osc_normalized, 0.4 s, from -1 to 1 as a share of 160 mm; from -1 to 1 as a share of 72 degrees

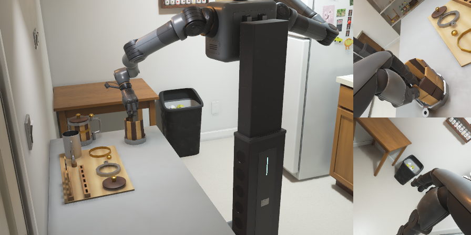R 374 -478 1343, 0 0 -100, 100 0 0, 96, tips 17 -13 122, 29 106 123, 6 107 125, -18 107 121. L 447 391 951, -6 -1 -100, 100 2 -6, 0, tips 17 -39 123, 24 -55 125, 6 -56 124, -14 -43 56. Base. Camera -1295 1072 1603, 82 -45 -34, -49 -87 -3

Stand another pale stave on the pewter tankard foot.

[0.000, 0.000, 0.000, 0.000, 0.000, 0.000, -1.00, 0.000, 0.000, 0.000, 0.000, 0.000, 0.000, 0.000, 0.000, 0.000, 0.000, 0.000, 0.000, -0.004, 0.004, -0.063, 0.000, 0.000, 0.000, 1.00, 0.000, 0.000, 0.000, 0.000, 0.000, 0.000, 0.000, 0.000, 0.000, 0.000, 0.000, 0.000, 0.000, 0.000, 0.000]
